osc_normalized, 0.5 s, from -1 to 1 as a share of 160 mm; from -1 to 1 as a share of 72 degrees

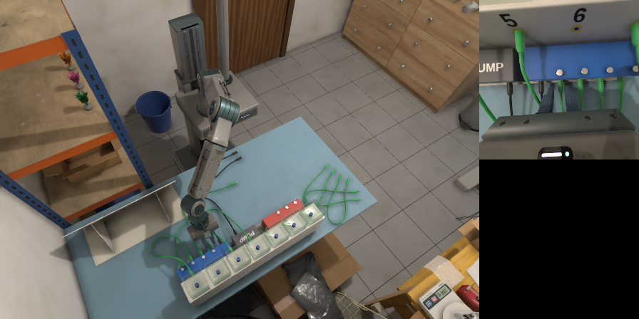R 662 -343 68, 40 2 -92, 4 -100 0, 20. Base. Camera 1020 -444 1266, -45 29 -84, 52 85 2

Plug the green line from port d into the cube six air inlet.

[-0.346, 0.309, 0.454, -0.002, 0.002, 0.269, 0.63, 0.000, 0.000, 0.000]
